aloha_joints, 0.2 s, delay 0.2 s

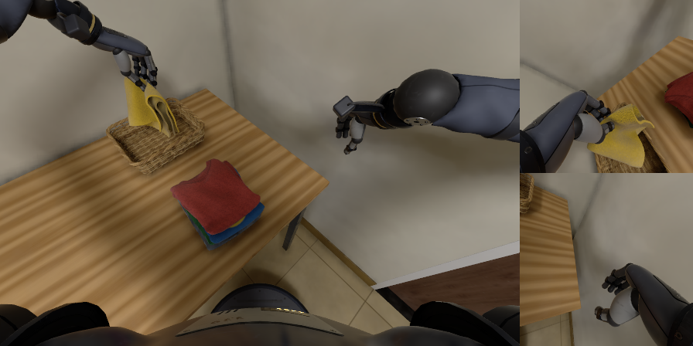R joints 106 62 -104 130 61 -71 71, 480 -209 207, 0 0 -100, 100 6 0, 37, tips 15 21 125, 21 72 125, 4 72 126, -13 73 122, -28 75 109. L joints 111 54 -105 80 113 -62 -24, 613 293 272, -3 7 -100, -69 73 7, 1, tips 18 -43 123, 23 -61 127, 3 -57 126, -13 -49 122, -28 -51 109. Torso joints 681. Base. Head 0 55. Camera 122 0 582, 57 0 -82, 0 -100 0
[1.931, 0.937, -1.838, 1.400, 1.976, -1.090, -0.426, 0.01, 0.018, -0.043, 0.123, 0.023, -0.061, 0.127, 0.003, -0.057, 0.126, -0.013, -0.049, 0.122, -0.028, -0.051, 0.109, 1.848, 1.082, -1.811, 2.271, 1.065, -1.233, 1.245, 0.38, 0.015, 0.021, 0.125, 0.021, 0.072, 0.125, 0.004, 0.072, 0.126, -0.013, 0.073, 0.122, -0.028, 0.075, 0.109, 0.681, 0.000, 0.000, 0.000, -0.002, 0.960]

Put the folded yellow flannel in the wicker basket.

[1.891, 0.907, -1.857, 1.215, 2.015, -1.138, -0.597, 0.00, 0.021, -0.077, 0.102, 0.019, -0.032, 0.114, 0.005, -0.043, 0.119, -0.013, -0.049, 0.122, -0.028, -0.051, 0.109, 1.846, 1.081, -1.813, 2.271, 1.063, -1.232, 1.246, 0.38, 0.015, 0.020, 0.125, 0.021, 0.072, 0.125, 0.004, 0.072, 0.126, -0.013, 0.074, 0.122, -0.027, 0.075, 0.109, 0.682, 0.000, 0.000, 0.000, -0.002, 0.957]
